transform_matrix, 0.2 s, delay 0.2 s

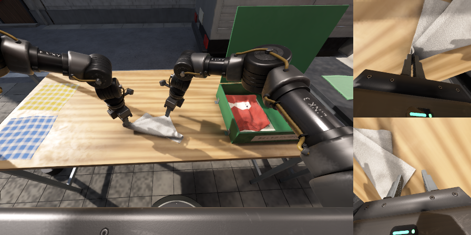R 581 36 847, 4 27 -96, 91 -41 -8, 49. L 504 248 852, 0 0 -100, -68 -74 0, 7. Base. Head 0 52. Camera 126 0 1376, 61 0 -79, 0 -100 0
right matrix: 0.418 0.907 0.039 0.581 0.871 -0.413 0.266 0.036 0.257 -0.077 -0.963 0.847; gripper: 0.049
left matrix: 0.738 -0.675 -0.003 0.504 -0.675 -0.738 0.001 0.248 -0.003 0.001 -1.000 0.852; gripper: 0.007
base: 0.000 0.000 0.000
head: 0.000 0.908

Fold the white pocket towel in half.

right matrix: 0.418 0.908 0.042 0.582 0.871 -0.413 0.266 0.039 0.259 -0.074 -0.963 0.835
left matrix: 0.738 -0.675 -0.003 0.504 -0.675 -0.738 0.002 0.248 -0.003 0.001 -1.000 0.852; gripper: 0.008
